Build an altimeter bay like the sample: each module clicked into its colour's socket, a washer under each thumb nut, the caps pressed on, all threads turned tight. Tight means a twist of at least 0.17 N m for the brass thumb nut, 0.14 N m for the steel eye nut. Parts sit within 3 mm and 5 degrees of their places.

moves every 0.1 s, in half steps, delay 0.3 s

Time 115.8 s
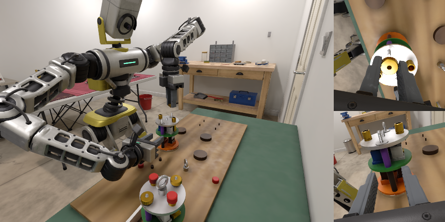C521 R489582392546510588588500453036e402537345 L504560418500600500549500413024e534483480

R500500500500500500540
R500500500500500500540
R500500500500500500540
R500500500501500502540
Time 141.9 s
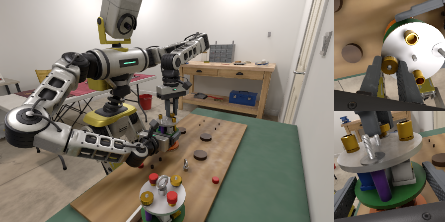C521 R500585412547508588588500453094e413546346 L504571418500600500408500460023e541500478

L500500500500614500500
L499500498500614500500
L499500498500614500500
L500500500500614500500
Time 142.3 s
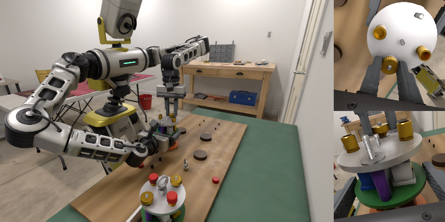C521 R500585412547508588588500453094e413546346 L504571418500600500409500541023e542504478

L500500500500614500500
L498500501500614500500
L498500501500614500500e499502498
L500500500500616500500
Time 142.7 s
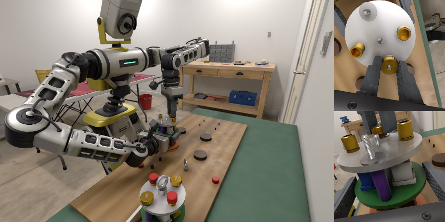C521 R500585412547508588588500453094e413546346 L504571418500600500469500595023e543506478

L499500498500616500500
L500500500500614500500
L500500500500614500500
L500500500500614500500
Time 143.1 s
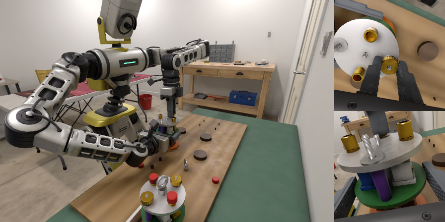C521 R500585412546509588588500453094e413546346 L504571418500600500550500587023e543508478

L500500500500614500500
L500500500500614500500
L500500500500588500500
L500500500500544500500
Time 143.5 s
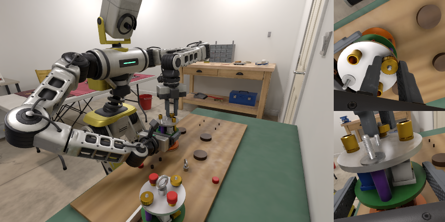C521 R500585412546509588588500453094e413546346 L504571418500600500599500510023e543511478

hold
L500500500500502500500
hold
hold
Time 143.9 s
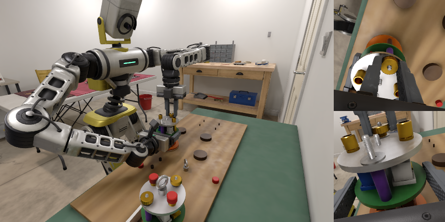C521 R500585412546509588588500453094e413546346 L504571418500600500592500461023e543512478

hold
hold
L500502500
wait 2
L500502500500454500511e496490497
L500502500500406500500
L500502500500386500500
L500500500500386500500
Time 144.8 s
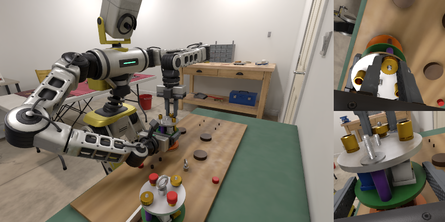C521 R500585412546509588588500453094e413546346 L504571418500600500593500463023e543512478

L500500500500386500500
L500500500500386500500
L500500500500386500500
L500500500500386500500e496484497
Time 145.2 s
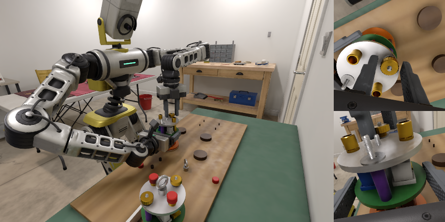C521 R500585412546509588588500453094e413546346 L504572418500600500590500543034e543510478

L500500500500386500500
L500498500500386500500
L500500500500386500500
L500500500500386500500
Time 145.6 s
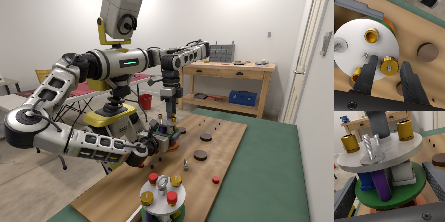C521 R500585412546509588588500453094e413546346 L504572418500600500529500596034e543508478

L500500500500386500500
L500500500500386500500
L500500500499386498500
L500500500499386498500e495480498
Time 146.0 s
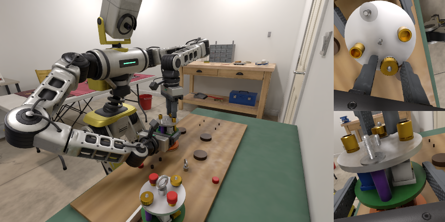C521 R500585412546509588588500453094e413546346 L504572418500600501448499585034e542506478

L500500500500386500500
L500500500500386500500
L500500500500386500500
L499500498500386500500
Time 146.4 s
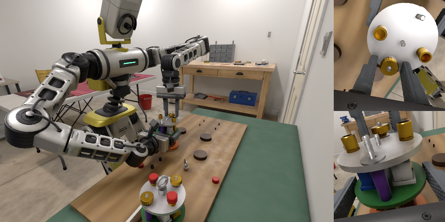C521 R500585412546509588588500453094e413546346 L504571418500600500402500519034e542504478

L500500500500386500500
L500500500500386500500
L500500500500386500500e493478499
L500500500500386500500
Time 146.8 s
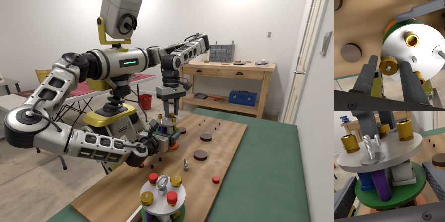C521 R500585412546509588588500453094e413546346 L504572418500600500420500440034e541501478

L500500500500386500500
L500500500500386500500
L500500500500386500500
L500500500500394500500
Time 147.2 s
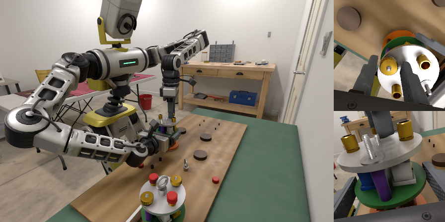C521 R500585412546509588588500453094e413546346 L504572418500600500491500400034e540497478

L498500501500432500500
hold
L500500500
hold
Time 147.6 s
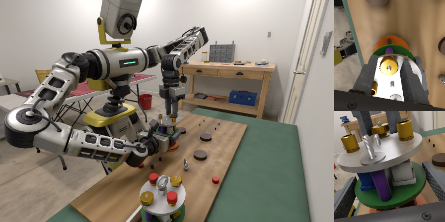C521 R500585412546509588588500453094e413546346 L504572418500600500564500423034e538493477

L500500500500508500466
L500500500500546500500
L500500500500588500500
L500500500500610500500
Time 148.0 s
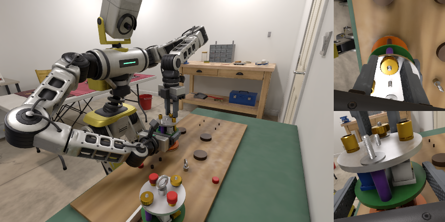C521 R500585412546509588588500453094e413546346 L504572418500600500567500426034e538493477

L500500500500614500500
L500500500500614500500
L500500500500614500500e504512500
L500500500500614500500
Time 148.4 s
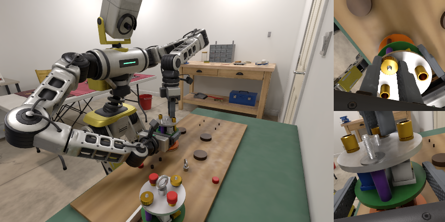C521 R500585412546509588588500453094e413546346 L504572418500600500510500400024e539496477

L500500500500614500500
L499500498500616500500
L499500498500616500500
L499500498500614500500
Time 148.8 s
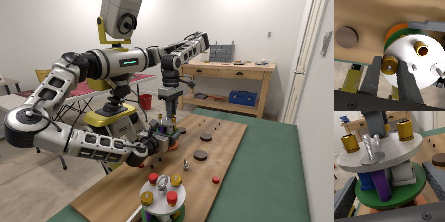C521 R500585412547509588588500453094e413546346 L504572418500600500433500426024e541499478

L499500498500614500500
L499500498500616500500e503508501
L499502498500616500500
L499502498500614500500
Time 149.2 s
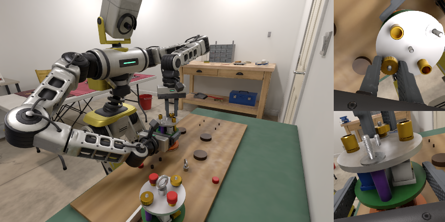C521 R500585412547508588588500453094e413546346 L504572418500600500400500500024e542503478

L499502498500614500500
L497502499500616500500
L497502499501616502500
R500500500500500500500 L497500499501616502500e500504500
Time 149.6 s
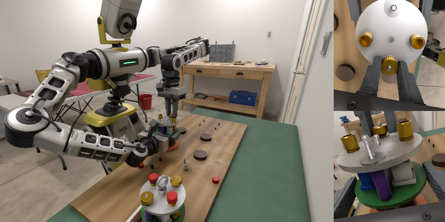C521 R500585412547509588588500453094e413546346 L504572418500600500433500574024e542505478

L498502501501614502500
L498502501501614502500
L498500501501616502500
L498500501500616500500
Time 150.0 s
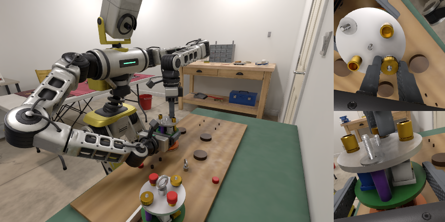C521 R500585412547509588588500453094e413546346 L504572418501600500511500599024e543507478

L498500501500616500500
L498500501500616500500
L498500501500616500500e498502496
L498500501502616499500
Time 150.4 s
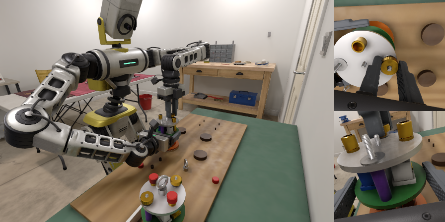C521 R500585412547509588588500453094e413546346 L504572418500600500581500559024e543510478

L498500501502608499500
L500502500500570500500
hold
L498500501500506500500
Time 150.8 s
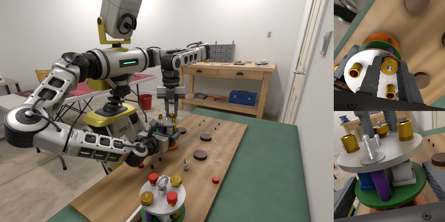C521 R500585412547509588588500453094e413545346 L504572418500600500598500479024e543511478

hold
L498500501500494500510
L498500501500460500500
L500500500500424500500
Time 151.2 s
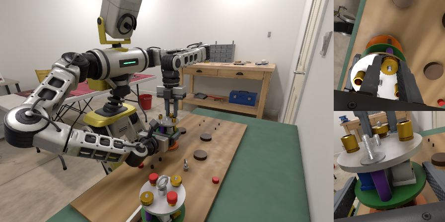C521 R500585412547509588588500453094e413545346 L504572418500600500592500460024e543512478

L502500499500406500500
L502500499500402500500e497488499
L500500500500400500500
L500500500500400500500
